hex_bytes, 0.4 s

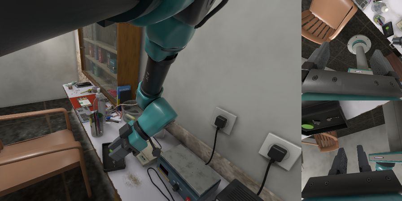R -77 368 368, -71 67 -21, 28 0 -96, 26. L -381 19 625, 0 100 0, 91 0 -42, 94. Camera 461, 4 43 90, 99 -10 0

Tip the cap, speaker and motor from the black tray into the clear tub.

9A67CF93B7F48017F3B9C800800800800800800000
